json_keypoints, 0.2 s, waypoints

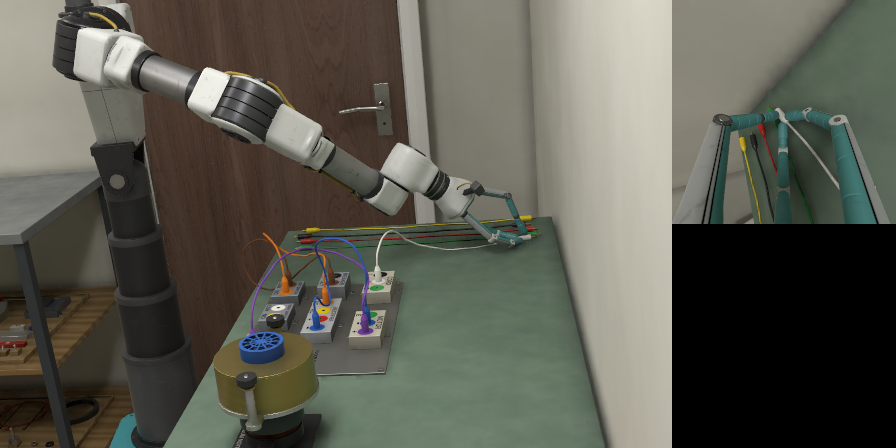R 827 -183 11, 75 16 -65, -63 -14 -76, 9, tips 0 -15 199, 9 3 198, -8 3 198. Base. Camera 516 -1955 664, -3 95 -31, 99 0 -11
{"arm": {"points": [737.1, -202.2, 88.2, 836.1, -181.1, 22.1, 817.5, -185.1, -0.4], "thumb": [0.0, -15.1, 199.4], "index": [9.3, 2.8, 197.6], "middle": [-8.1, 2.8, 197.6]}, "base": [0.0, 0.0, 0.000]}

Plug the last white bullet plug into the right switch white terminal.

{"arm": {"points": [737.6, -201.7, 106.0, 833.8, -182.6, 36.2, 821.1, -185.2, 20.9], "thumb": [0.0, -15.0, 199.4], "index": [1.8, 4.4, 196.0], "middle": [0.5, 3.2, 195.3]}, "base": [-0.2, 0.0, 0.000]}
